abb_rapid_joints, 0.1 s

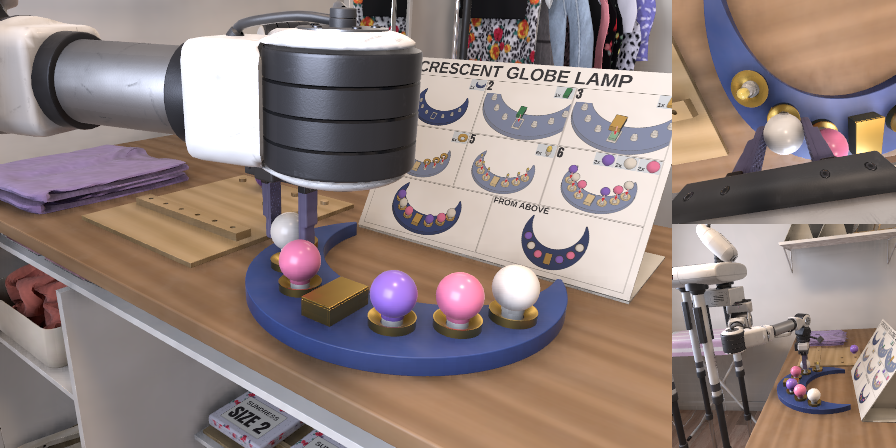R joints 79 89 -89 135 -91 92 54, 571 -69 68, 0 -1 -100, 3 -100 1, 47. Torso joints 611. Base. Camera 72 -578 337, 71 61 -34, 66 -75 1
MoveAbsJ [79.2,88.7,-89.4,135.4,-90.5,91.7,54.5], vmax, fine, tool0;
g_MoveTo 46.9;
Set_torso [611.0];
Set_base [0.0,0.0,0.0];

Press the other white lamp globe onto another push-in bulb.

MoveAbsJ [79.1,88.2,-90.6,135.2,-91.7,91.2,54.4], vmax, fine, tool0;
g_MoveTo 37.2;
Set_base [0.1,-0.1,0.0];
